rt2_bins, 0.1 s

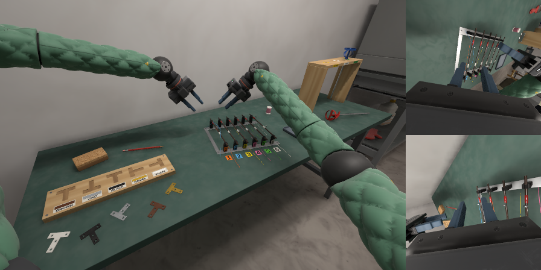R 945 250 936, -18 64 -74, 46 -62 -64, 36. L 819 339 965, 38 -52 -76, 46 -61 64, 36. Camera 147 39 1277, 78 32 -54, 37 -93 0

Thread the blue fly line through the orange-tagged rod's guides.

0 126 119 135 128 128 128 172 128 128 128 128 128 128 172
